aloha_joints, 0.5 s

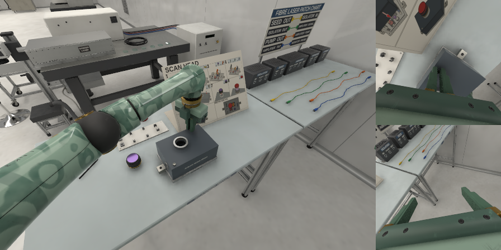R joints 77 106 -85 119 58 -46 -110, 431 -566 187, 72 -26 -65, -34 -94 0, 110. L joints 79 0 -66 52 100 -119 -128, 581 25 100, 2 1 -100, -56 -83 -2, 8. Torso joints 351. Base. Camera 144 5 532, 72 5 -69, 7 -100 0
[1.372, 0.000, -1.151, 0.911, 1.751, -2.074, -2.227, 0.07, 1.342, 1.856, -1.475, 2.085, 1.018, -0.799, -1.928, 1.00, 0.351, 0.000, 0.000, 0.000]

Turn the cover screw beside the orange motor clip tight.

[1.361, -0.015, -1.114, 0.900, 1.728, -2.100, -2.746, 0.21, 1.342, 1.856, -1.475, 2.085, 1.018, -0.799, -1.928, 1.00, 0.351, 0.000, 0.000, 0.000]
